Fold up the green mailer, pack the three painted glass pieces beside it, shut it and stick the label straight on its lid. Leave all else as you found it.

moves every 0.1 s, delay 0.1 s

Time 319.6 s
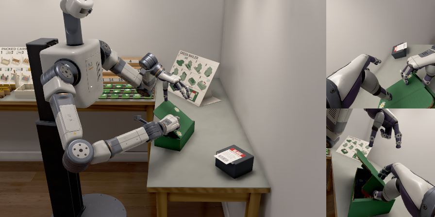C523 R508673583516575565564442551044t515517624i523576625m507576625r490540567l478539559e425649486 L516640599528595486415531543096t515512623i523397625m506394625r490459566l479461560e476655680

hold
Ri500497500 Lr500501503
Li499497499m499500500r500502518l501503510
Li498498499m498500500r497481546l500495533
Li498498499r496450552l496466547
Lr496439534l491437532
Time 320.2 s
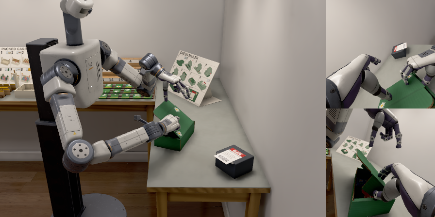C523 R508673583516575565564442551044t515517624i524576625m507576625r490540567l478539559e425649486 L516640598528595486415531544096t515512623i522395624m505394625r489454602l479462584e476655680

Lr500454510l492444510
Lr501477499l498470495
Lr501490498l500489494
hold
Ll500496498
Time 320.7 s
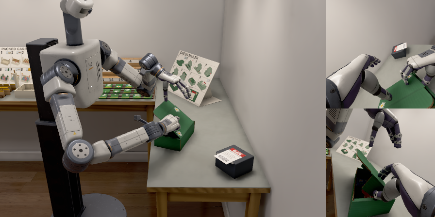C523 R508673583516575565564442551044t515517624i524576625m507576625r490540567l478539559e425649486 L516640598528595486415531544096t515513623i521394624m504394625r487394622l472397603e476655680

Ll501500501
Ll501501501
Ll500499500
Ll500499499
Rt500501499
hold
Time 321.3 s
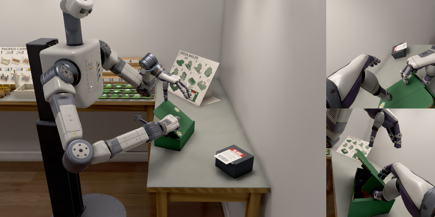C523 R508673583516575565564442551044t515517624i524576625m507576625r490540567l478539559e425649486 L516640598528595486415531544096t515512623i521394624m504394625r487393622l472397603e476655680

hold
Rt500501500
hold
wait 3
Rt500502501
hold
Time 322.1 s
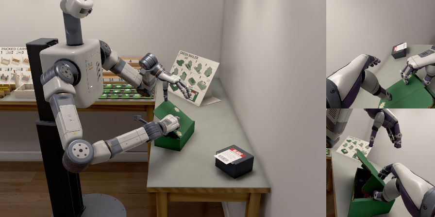C523 R508673583516575565564442551044t515517624i524576625m507576625r490540567l478539559e425649486 L516640598528595486415531544096t515512623i521394624m504394625r487393622l473399604e476655680

hold
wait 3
Rt500501499
hold
hold
hold
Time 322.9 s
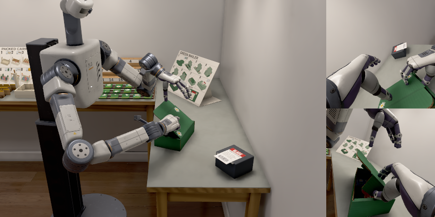C523 R508673583516575565564442551044t515517624i524576625m507576625r490540567l478539559e425649486 L516640598528595486415531544096t515512623i521394624m504394625r487393622l473399604e476655680

hold
Ri501497500
hold
hold
hold
Ri500497500
Rt500502500i499497500
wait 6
Rt500502501i500498499
hold
hold
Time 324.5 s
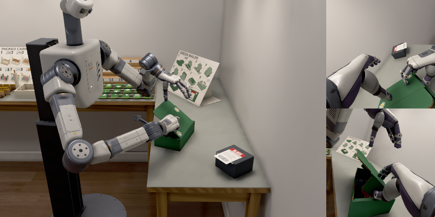C523 R508673583516575565564442551043t515518625i524576625m507576625r490540567l478539559e424649486 L516640598528595486415531544096t515512623i521394624m504394625r487393622l473398603e476655680

hold
Rt501501500
Rt501500499i500497500
hold
Rt500500499 Ll499498499
hold
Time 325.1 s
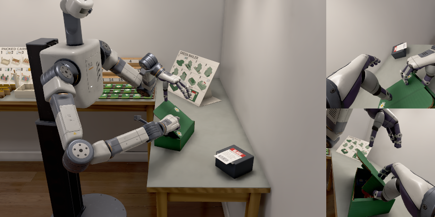C523 R508673583516575565564442551044t515517624i524576625m507576625r490540567l478539559e425649486 L516640598528595486415531544096t515512623i521394624m504394625r487393622l473398603e476655680

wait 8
Rt500502500
hold
Ri499498500
hold
hold
hold
Ri500497500 L494506503
L488513505500499500500
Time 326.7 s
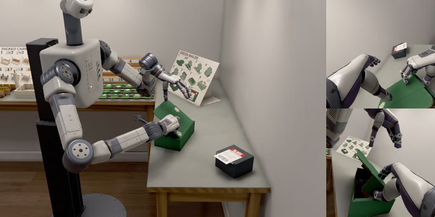C523 R508673583516575565564442551044t515517624i523576625m507576625r490540567l478539559e424649486 L516640599528595486415531544096t515512623i521394624m504394625r487393622l472396602e475655680

L485517507
R500500500t501495501i500503500m500506500 L487515506
R500498494t501481500i501518500m500518500 L490513505
R501493488t501470498i500530498m500529500 L491513503
R502485486t500473497i500527497 L493511503
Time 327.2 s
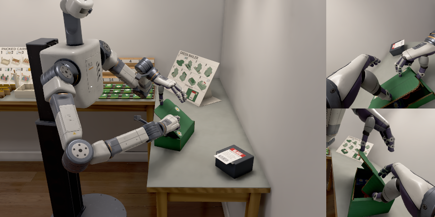C523 R508672581516575565564443551078t516501625i524594626m507594626r490540567l478539559e424649485 L510647601528595486415531543096t515512623i521394624m504394625r487393622l472396602e469659685

R504477487t499485497i500511498e503484489 L494510502
R509476492498498504500t499497499i500502499e514480492 L494508502t501500500
R514481495496496509500i500499501 L494510502
R519496499494493513500 L492514503
R519511501493491515500t500501501 L491519504
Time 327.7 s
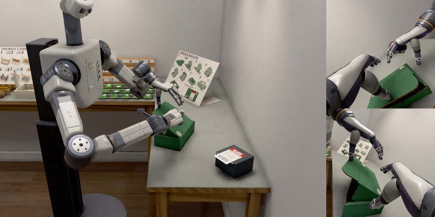C523 R512664577509577563566448554096t515487622i524607624m507606625r490540567l478539559e428643482 L507651602528595486415531543096t515512623i521394624m504394625r487393622l472396602e466660687

R519520503493491516500 L490522505
R518521503493491516500 L490523505
R518522503493491516500 L491523504t501501499
R517521502493492516500 L492523503t501501499
R512514502495494511500 L493523502t501501499
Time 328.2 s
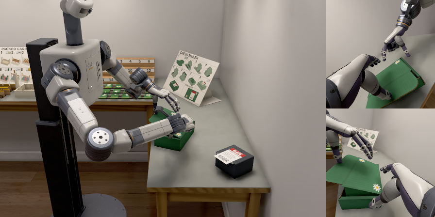C523 R519673578479582553567472569096t515488623i524606624m507606625r490540567l478539559e443641491 L503661604528595486415531543096t515511623i521394624m504394625r487393622l472396602e458663693

L494522502t501500500
R501501500 L496515501t502498501
Lt502496501
L499501500
hold
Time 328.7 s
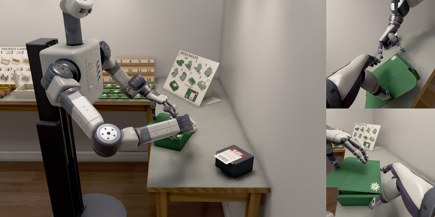C523 R521675578471582550566479572096t515488623i524606624m507606625r490540567l478539559e449640496 L501668605528595486415531543096t516508623i521394624m504394625r487393622l472396602e451665696

hold
Lt499500500
hold
hold
hold
hold
Lt499500500
hold
Lt498500500
hold
hold
hold
hold
hold
hold
hold
hold
hold
hold
hold
hold
Lt500501500
hold
Lt500499500
Lt501500500
Lt500501500
Lt500501500
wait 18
Lt501501500
hold
hold
hold
hold
hold
